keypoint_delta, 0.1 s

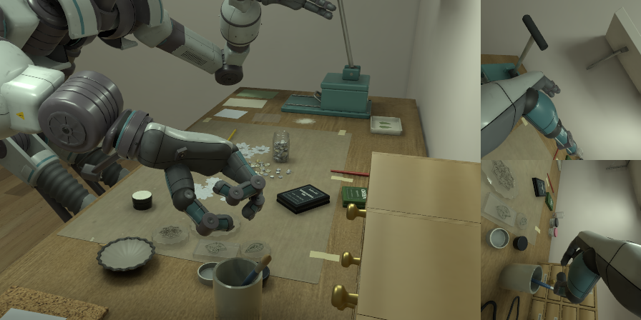R 2 304 500, 56 61 -57, 76 -9 65, 8, tips 24 38 134, 26 78 136, 9 54 93. L 199 86 1326, 37 19 -91, -87 -26 -41, 119, tips 21 13 152, 30 -130 154, 6 -130 154. Camera 451, 0 39 92, 100 0 0

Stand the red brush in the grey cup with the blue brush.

R507487518508517524511512533t500500500i500500500m500500500 L500500499501500499501500499
